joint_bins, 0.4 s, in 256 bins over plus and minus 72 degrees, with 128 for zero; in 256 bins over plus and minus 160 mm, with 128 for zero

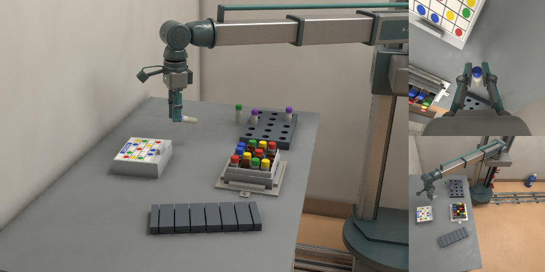R joints 54 93 240 240 1 -91 1, 607 -764 104, 3 -2 -100, -82 -57 -2, 19. Torso joints 642. Base. Camera 1861 -372 635, -88 -22 -41, -24 97 0

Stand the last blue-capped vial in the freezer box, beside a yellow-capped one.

119 130 86 86 125 160 136 35 128 128 128 128
